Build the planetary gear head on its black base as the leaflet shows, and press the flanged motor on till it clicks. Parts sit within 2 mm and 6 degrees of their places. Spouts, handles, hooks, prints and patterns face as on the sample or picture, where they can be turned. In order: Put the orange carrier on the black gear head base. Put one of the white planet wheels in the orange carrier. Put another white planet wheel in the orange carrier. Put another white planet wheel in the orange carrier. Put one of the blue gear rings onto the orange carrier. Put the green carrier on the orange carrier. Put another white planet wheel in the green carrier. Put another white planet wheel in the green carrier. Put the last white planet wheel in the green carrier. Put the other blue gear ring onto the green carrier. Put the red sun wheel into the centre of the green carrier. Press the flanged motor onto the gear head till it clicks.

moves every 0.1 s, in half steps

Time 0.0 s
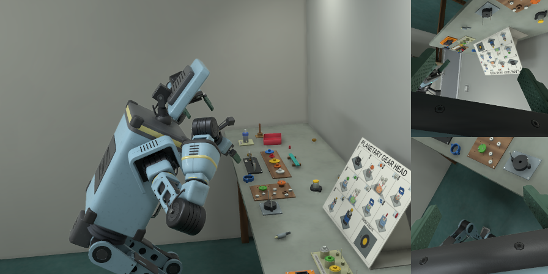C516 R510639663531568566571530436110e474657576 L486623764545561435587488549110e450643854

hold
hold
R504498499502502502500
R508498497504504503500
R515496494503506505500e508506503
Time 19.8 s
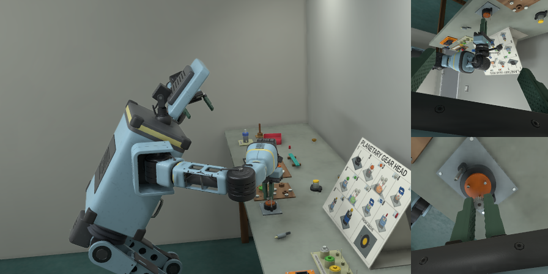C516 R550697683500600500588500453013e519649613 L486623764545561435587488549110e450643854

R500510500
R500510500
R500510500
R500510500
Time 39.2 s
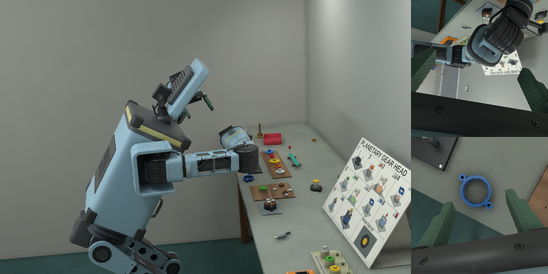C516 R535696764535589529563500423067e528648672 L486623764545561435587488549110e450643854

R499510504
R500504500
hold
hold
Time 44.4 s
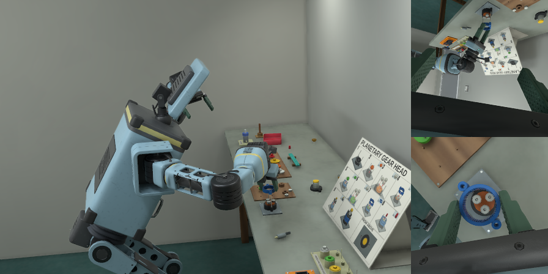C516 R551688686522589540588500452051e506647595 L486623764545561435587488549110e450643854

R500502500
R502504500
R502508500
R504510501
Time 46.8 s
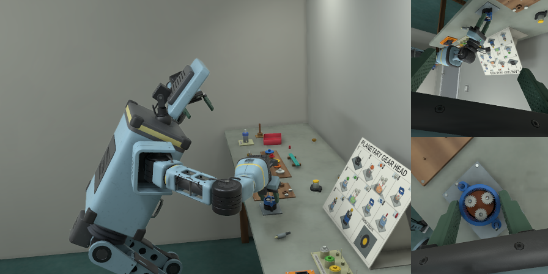C516 R552701686522589540588500452051e506652595 L486623764545561435587488549110e450643854

R500508500
R500504500
hold
hold
R500500500500500500510
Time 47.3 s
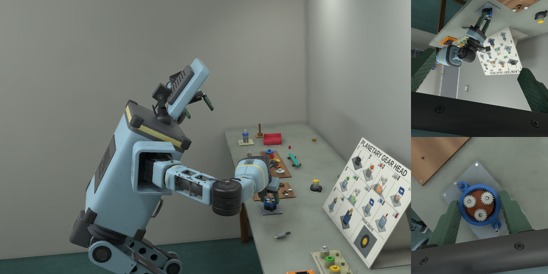C516 R552702686522589540588500452051e506653596 L486623764545561435587488549110e450643854

R500500500500500500508
R500498500
hold
hold
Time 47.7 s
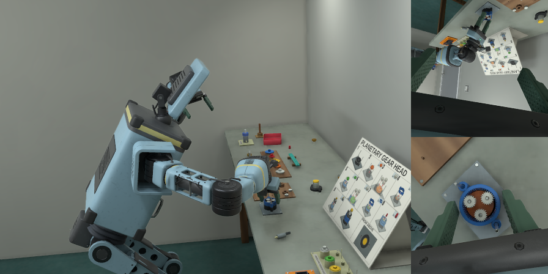C516 R552702686522589540588500452059e506653596 L486623764545561435587488549110e450643854

hold
R500492500e500490498
R500484502
R499472510500498500500
R498464526498496500500
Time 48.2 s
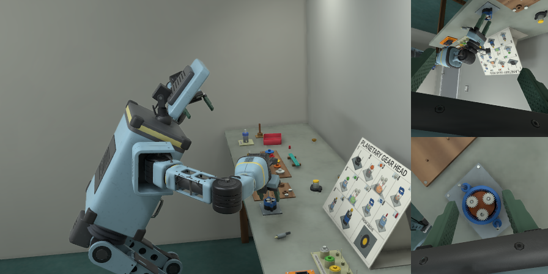C516 R552698687522589540588500453059e507651596 L486623764545561435587488549110e450643854

R497466552498494502500
R493476578498492502493
R490484598500492500500e556492577
R489492608500490500500e556492589
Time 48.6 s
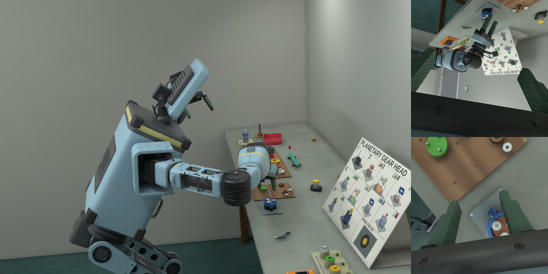C516 R551693703519590540590500457052e516649608 L486623764545561435587488549110e450643854

R489498604498490502500
R491502594498492502500
R491506576500494500500
R494510558500494500500
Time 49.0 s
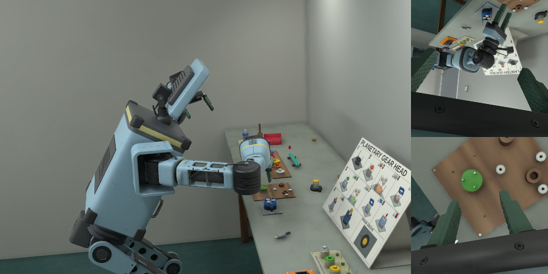C516 R549693723516590540593500463052e525649626 L486623764545561435587488549110e450643854

R497512536500496500500
R499510520
R499506508
hold
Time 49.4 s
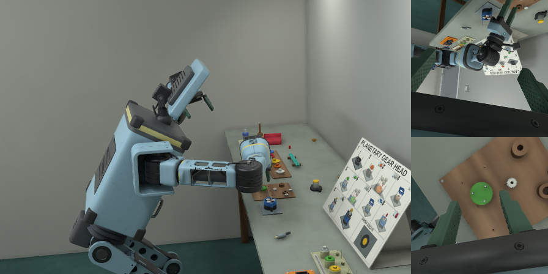C516 R548695728515590540594500465052e527650631 L486623764545561435587488549110e450643854

hold
hold
R502504502
R505510509500498500500
R506520515
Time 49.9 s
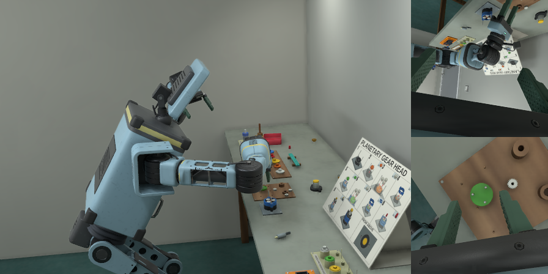C516 R549696729515590540594500465052e527651632 L486623764545561435587488549110e450643854

R508528517
R506536513
R503538506e501510508
R502528502e500508502
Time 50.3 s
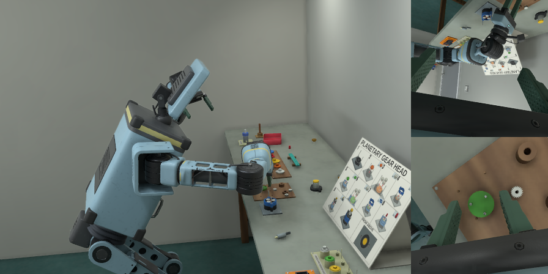C516 R550703732515591540594500466052e527654634 L486623764545561435587488549110e450643854

R500516500
R500508500
hold
hold
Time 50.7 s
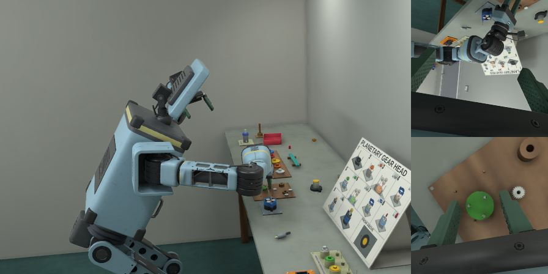C516 R550705732515590540594500465052e527655634 L486623764545561435587488549110e450643854

R498500500500500500460
R498500500500500500460
R500500500500500500460
R502500500500500500463
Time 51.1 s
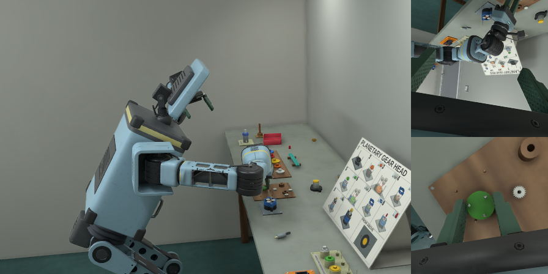C516 R550705732515590540594500465035e527655634 L486623764545561435587488549110e450643854

hold
R500500500
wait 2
R500494500
R500486500
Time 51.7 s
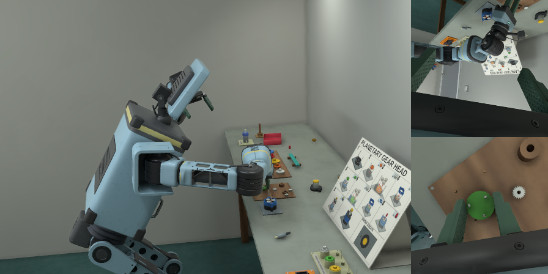C516 R550705732515590540594500466035e527655634 L486623764545561435587488549110e450643854

R500472498500504500500
R501460492500508500500
R501448478500512500500
R501444462500514500500
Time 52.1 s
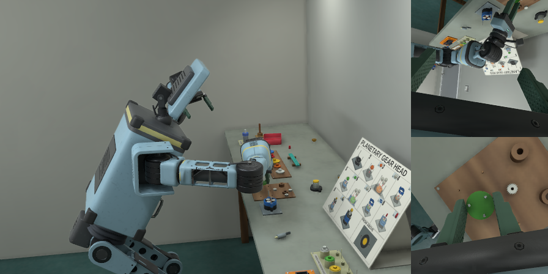C516 R550697730517590539592500460035e527651632 L486623764545561435587488549110e450643854

R504446440500516500500
R505452420500518502500e477470434
R505464408500520502500
R506476402498522500500
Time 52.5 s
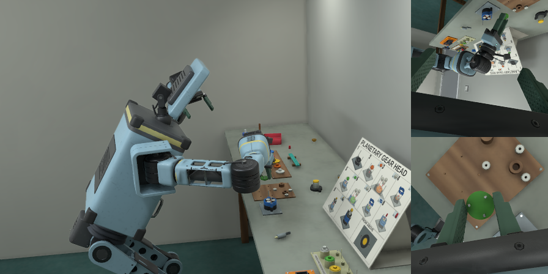C516 R551686714522590537586500448035e522645619 L486623764545561435587488549110e450643854

R506490400498522500500
R506498402500520500500
R504510412500518500500
R504520428498516500500
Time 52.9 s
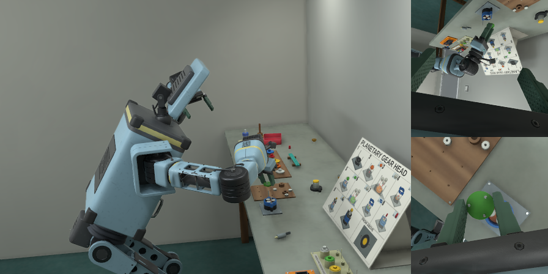C516 R552686693528590533577500436035e512646602 L486623764545561435587488549110e450643854

R502530454498512502500e474504468
R501534476500508502500
R501528492
R500520498
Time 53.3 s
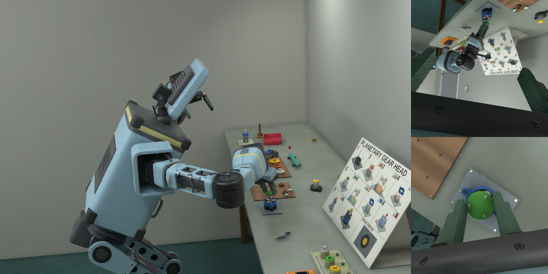C516 R552692686529591531573500431035e508647598 L486623764545561435587488549110e450643854

R500510500
hold
hold
hold
R500504502
